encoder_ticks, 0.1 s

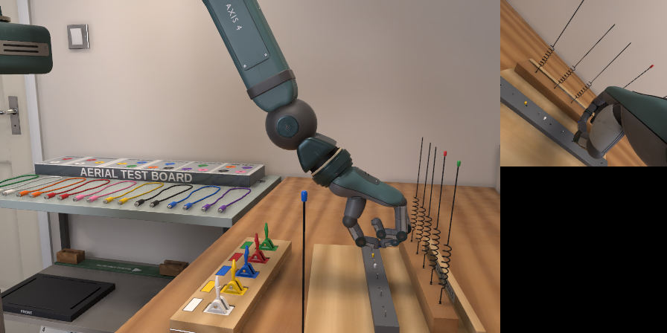R joints 79 77 76 -17 -1, 199 -654 74, 1 -12 -99, 20 -97 12, 0, tips 18 38 106, 19 51 107, 7 43 71. Torso joints 866. Base. Camera -522 -756 342, 90 40 -19, 40 -92 -1
2949,2927,2915,1852,2039,0,18,38,106,19,51,107,7,43,71,866,0,0,2048

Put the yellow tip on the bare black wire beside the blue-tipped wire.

2936,2888,2967,1776,1907,0,18,39,105,19,51,107,7,43,72,865,0,0,2048
